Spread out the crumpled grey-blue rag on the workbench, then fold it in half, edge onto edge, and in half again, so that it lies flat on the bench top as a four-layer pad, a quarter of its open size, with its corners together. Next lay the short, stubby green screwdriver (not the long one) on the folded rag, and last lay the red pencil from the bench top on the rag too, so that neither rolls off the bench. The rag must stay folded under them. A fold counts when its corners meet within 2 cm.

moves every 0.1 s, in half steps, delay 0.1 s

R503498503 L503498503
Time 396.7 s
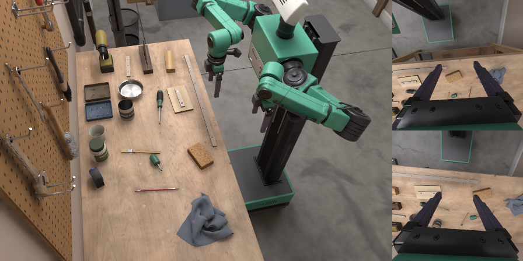C553 R526752494500600500523500403080e515700567 L566750450500600500523500403080e628708418

R503504503 L503504503
R500518503e500518500 L501518501e499518499
R500534503e500536500 L500534503e499536499
R501546501e500546500 L500544503e500544500
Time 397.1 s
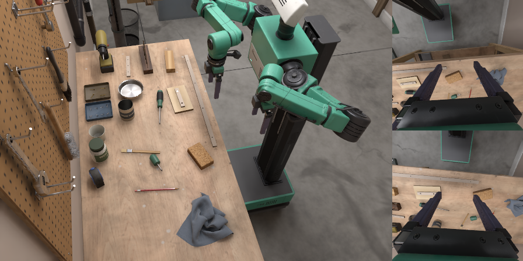C553 R526756494500600500523500403080e515702567 L566753450500600500523500403080e628709419

R501550501e499548501 L501550501e503544503
R503548503e499546501 L503548503e501544501
R503542503e499544501 L503542503e500542500
R502532504e500538500 L503532503e497540497
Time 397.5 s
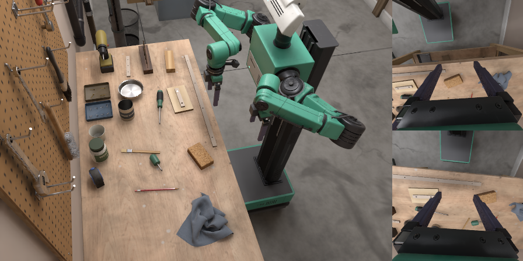C553 R526767494500600500523500403080e515712567 L566764450500600500523500403080e629719419

R500516503e503528500 L503516503e493534496
R501504501
hold
L500500503
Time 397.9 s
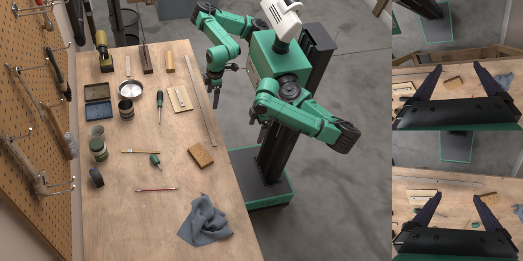C553 R526770494500600500523500403080e515718567 L566767450500600500523500403080e628726418

hold
hold
L494502500500494500500
L483504495499482501495
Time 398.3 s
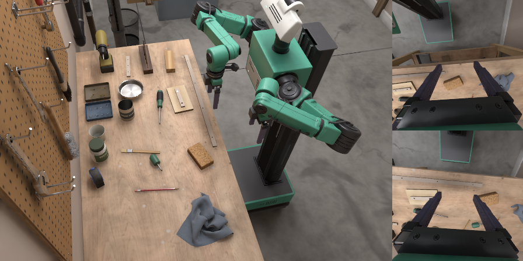C553 R526770494500600500523500403080e515718567 L566767450500600500523500403080e628726418

L469508487500470503500
L456512483502458504489
L441518477500444506500
L427522472500432506495
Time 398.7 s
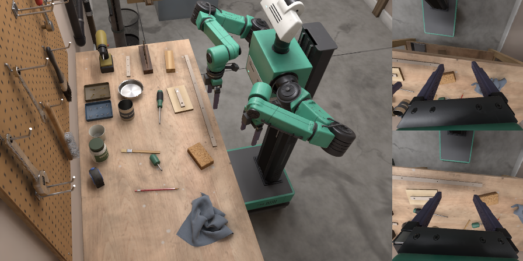C553 R526770494500600500523500403080e515718567 L557770446498600501548501412069e622726416

L419524467502426507500
L416524467503422508495
L417524468502422510500
L417524468503422508494
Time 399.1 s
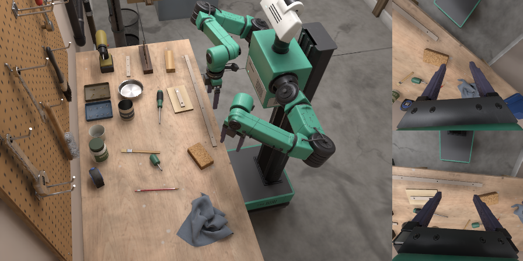C553 R526770494500600500523500403080e515718567 L539775439494600501588506452059e608734410

L417522465503422508500
L417522465504422510495e442534503
L416522467507422510500
L416522467507424510495
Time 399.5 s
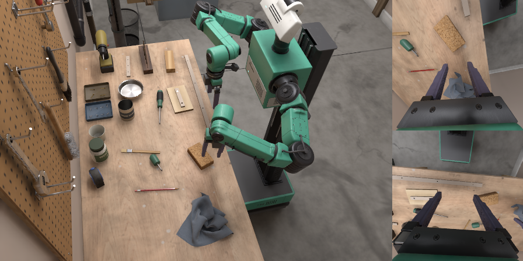C553 R526770494500600500523500403080e515718567 L521781431489599500599511509048e593745409

L416522467507424510500
L417524465509422508494
L417522465510422510500
L416522467510424510495
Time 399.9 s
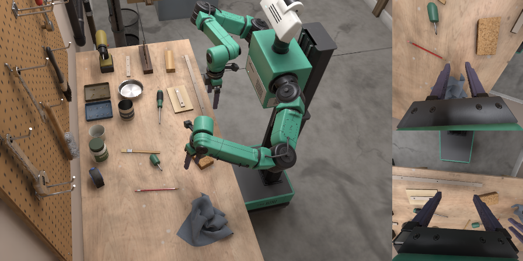C553 R526770494500600500523500403080e515718567 L503787423485599500576512563037e581750412

L416522467510424510500
L416522467512424511495
L417524465512424511500
L417526465513426510500
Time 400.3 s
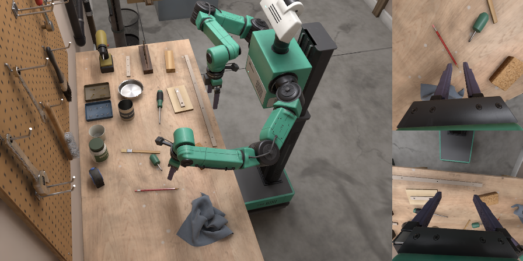C553 R526770494500600500523500403080e515718567 L484793416480598499529506596027e568753418

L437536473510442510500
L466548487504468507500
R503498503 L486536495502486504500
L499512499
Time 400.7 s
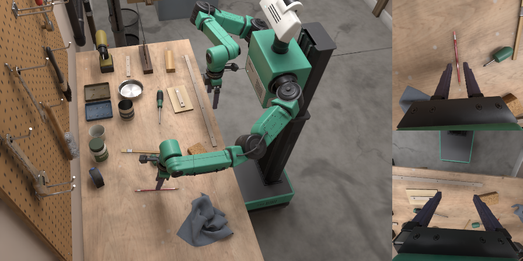C553 R526770494500600500523500403080e515718567 L473803411477597499493500600027e558753425

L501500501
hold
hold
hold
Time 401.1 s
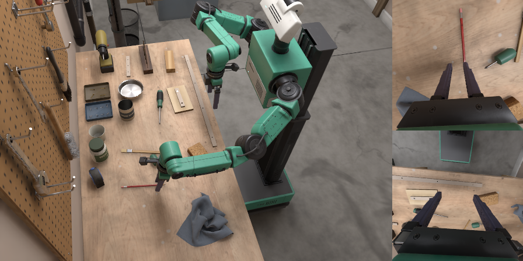C553 R526770494500600500523500403080e515718567 L472804411476597499492500600027e558754425

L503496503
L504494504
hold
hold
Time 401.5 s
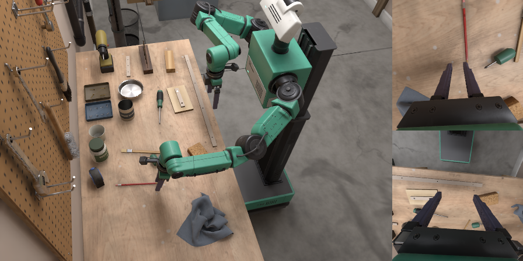C553 R526770494500600500523500403080e515718567 L472803411476597498492500600027e558754425

hold
L476496511496500510500
L451496520495500520500
L433498524495498528500
L426498526494496533500
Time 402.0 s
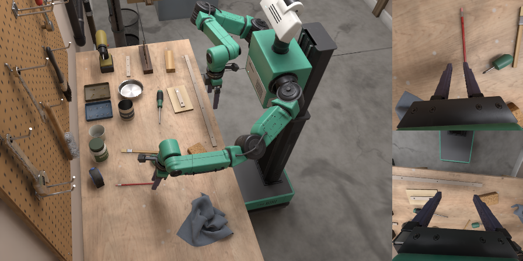C553 R526770494500600500523500403080e515718567 L467803413469595497492501600027e557754426

L438496521494498527500
L458496515496500518500
L479498508497500511500
hold
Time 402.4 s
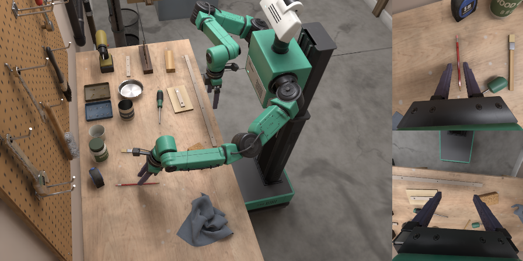C553 R526770494500600500523500403080e515718567 L454803417452588493490503599027e554756429

hold
L503496503
L502500504
L499518501503502500500
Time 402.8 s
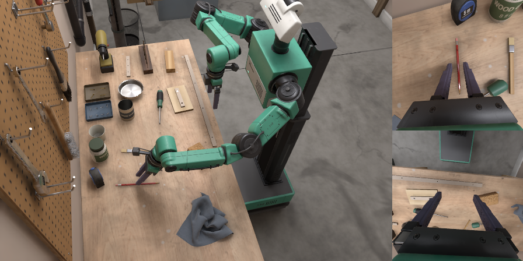C553 R526770494500600500523500403080e515718567 L453803417450586492490503599027e555757429

L497536497506504500500
L499540499
L501534501501500501500
L503518503
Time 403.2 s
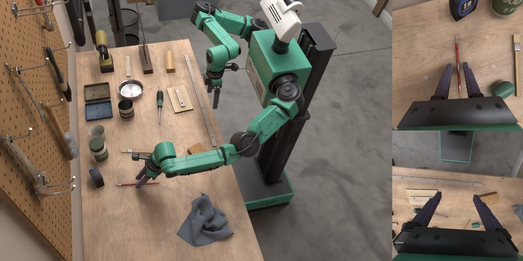C553 R526770494500600500523500403080e515718567 L452810416451587496492501600027e553758431

hold
hold
hold
L503500503500500497473
L503494503
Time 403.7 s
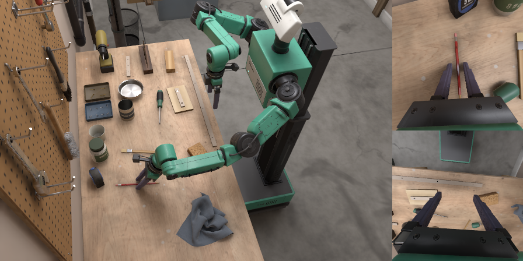C553 R526770494500600500523500403080e515718567 L452812416450586496492500600027e553759432

L503464503500500500500
L506430506500504500500
L519414521498516496500
L534416543497532492500
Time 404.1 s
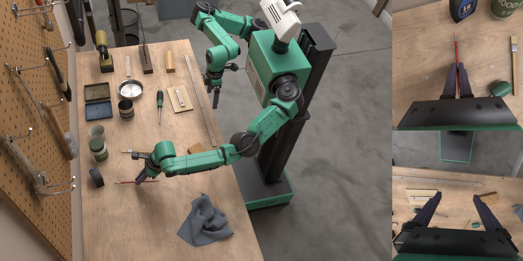C553 R526770494500600500523500403080e515718567 L452805417450587496493500600006e554757430

L547446561497548489500
L554480574497560486500e510508496
L559498578500564489500
L559502581503566491500
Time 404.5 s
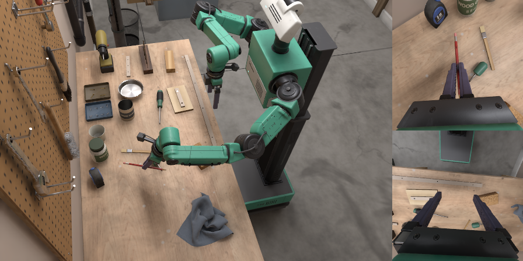C553 R526770494500600500523500403080e515718567 L461793428458590509526503597006e557755427

L560502582503566494500
L562502580504566498500
L562502580507566501500
L560504579510564504500
